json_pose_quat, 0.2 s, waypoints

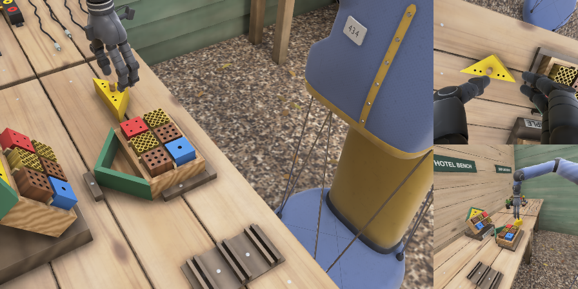R 610 -397 125, 0 5 -100, -17 98 5, 63, tips 0 -43 176, 15 42 178, -15 42 178. Camera 899 483 797, -39 -57 -72, -83 56 1
{"arm": {"position": [0.610, -0.397, 0.125], "rotation": [0.003, -0.085, 0.996, 0.024], "gripper": 0.063, "thumb": [0.000, -0.043, 0.176], "index": [0.015, 0.042, 0.178], "middle": [-0.015, 0.042, 0.178]}}

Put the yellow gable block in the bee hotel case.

{"arm": {"position": [0.614, -0.431, 0.122], "rotation": [0.002, -0.015, 1.000, 0.025], "thumb": [0.000, -0.044, 0.176]}}
